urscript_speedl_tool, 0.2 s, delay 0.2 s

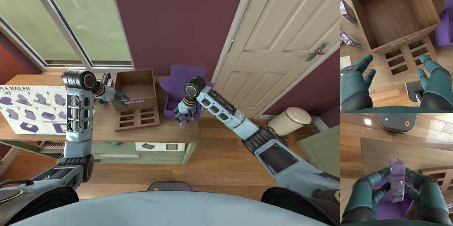R 70 520 334, -13 99 -2, -98 -13 -13, 20, tips 19 -18 131, 19 18 131, -19 18 131, -19 -18 131. L -278 447 400, 9 91 41, 97 0 -22, 96, tips 19 56 131, 19 -56 131, -19 -56 131, -19 56 131. Base. Head 0 54. Camera 1476, 0 82 58, 100 0 0

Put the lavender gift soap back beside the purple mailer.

speedl(in_tool([0.002, 0.003, 0.000, 0.00, 0.00, 0.00]), a=5) # right
rq_move(243) # right
set_thumb([0.000, 0.000, 0.000]) # right
set_index([0.000, 0.000, 0.000]) # right
set_middle([0.000, 0.000, 0.000]) # right
set_ring([0.000, 0.000, 0.000]) # right
speedl(in_tool([-0.065, -0.148, -0.038, -0.04, -0.09, 0.06]), a=5) # left
rq_move(35) # left
set_thumb([0.000, 0.000, 0.000]) # left
set_index([0.000, 0.000, 0.000]) # left
set_middle([0.000, 0.000, 0.000]) # left
set_ring([0.000, 0.000, 0.000]) # left
set_base([0.000, 0.000, 0.00])
set_head([0.00, 0.00])
